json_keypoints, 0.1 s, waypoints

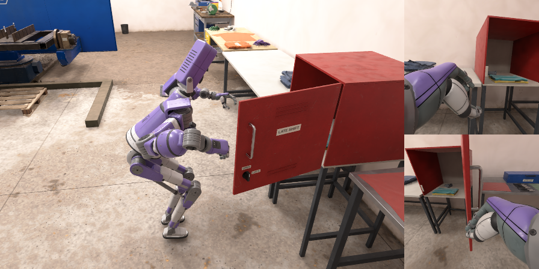R 220 -533 1041, 16 56 -81, 99 -14 9, 0, tips 15 41 124, 21 51 126, 4 50 125, -12 51 122. L 485 304 884, 51 -59 -62, -85 -23 -47, 47, tips 15 -16 124, 21 -78 125, 4 -78 125, -12 -78 122. Base. Camera -14 -1580 1742, 13 86 -50, 99 -15 0
{"right": {"points": [201.6, -601.0, 1138.8, 210.4, -532.0, 1040.5, 230.1, -534.8, 1042.3], "thumb": [14.7, 40.8, 124.5], "index": [21.1, 51.2, 125.8], "middle": [4.2, 49.6, 125.0], "ring": [-12.5, 51.2, 121.8]}, "left": {"points": [423.9, 375.6, 958.5, 456.3, 296.6, 867.9, 513.1, 311.9, 899.4], "thumb": [15.2, -16.0, 124.4], "index": [21.0, -77.6, 125.3], "middle": [3.6, -77.8, 125.4], "ring": [-12.5, -78.2, 122.0]}, "base": [0.0, 0.0, 0.000]}

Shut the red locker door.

{"right": {"points": [202.3, -600.0, 1140.1, 211.1, -531.2, 1041.7, 230.8, -534.0, 1043.5], "thumb": [15.4, 44.6, 123.4], "index": [20.8, 48.1, 124.8], "middle": [4.2, 49.1, 124.7]}, "left": {"points": [424.1, 376.2, 957.6, 456.6, 297.0, 867.1, 513.1, 312.3, 898.5], "thumb": [15.1, -15.8, 124.4], "index": [21.0, -76.8, 125.3], "middle": [3.7, -77.0, 125.3], "ring": [-12.5, -77.5, 122.0]}, "base": [9.3, -13.9, 0.000]}
